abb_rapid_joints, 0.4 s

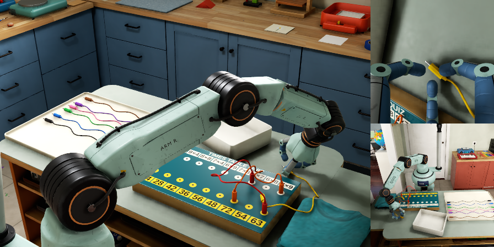R joints 23 61 51 38 64 72, 644 -150 822, 20 46 -87, -34 -80 -50, 24, tips 0 -20 133, 18 10 132, -17 10 132. Torso joints 248. Base. Camera -538 -620 1669, 71 51 -49, 57 -82 -2
MoveAbsJ [23.0,61.4,51.2,37.9,64.2,72.1], vmax, fine, tool0;
g_MoveTo 24.0;
Set_thumb [0.0,-20.2,132.8];
Set_index [17.5,10.3,132.5];
Set_middle [-16.8,9.7,132.2];
Set_torso [248.2];
Set_base [0.0,0.0,0.0];

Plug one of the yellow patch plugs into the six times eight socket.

MoveAbsJ [22.8,61.3,52.8,38.5,61.9,72.6], vmax, fine, tool0;
g_MoveTo 24.1;
Set_thumb [0.0,-21.0,132.1];
Set_index [17.7,10.5,132.6];
Set_middle [-16.4,9.5,131.6];
